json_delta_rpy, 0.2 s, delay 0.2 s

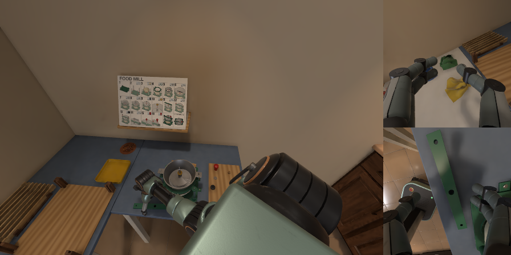R 507 -172 63, 6 6 -100, 44 -90 -3, 89, tips 0 -56 146, 12 50 147, -12 49 147. L 509 368 363, 84 43 -34, 29 -87 -39, 32, tips 0 25 145, 12 -24 147, -12 -24 147. Base. Head -48 40. Camera 110 -63 896, 51 -57 -64, -75 -66 0

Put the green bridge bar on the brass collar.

{"right": {"position": {"x": -1.9, "y": -3.5, "z": -5.6}, "rotation": {"roll": -0.6, "pitch": 0.5, "yaw": 3.6}, "grip": 0.47, "thumb": {"thumb_x": 0.0, "thumb_y": 5.9, "thumb_z": -2.6}, "index": {"index_x": 0.0, "index_y": -7.8, "index_z": -9.6}, "middle": {"middle_x": 0.0, "middle_y": -8.3, "middle_z": -7.4}}, "left": {"position": {"x": -0.3, "y": 0.0, "z": 0.1}}}
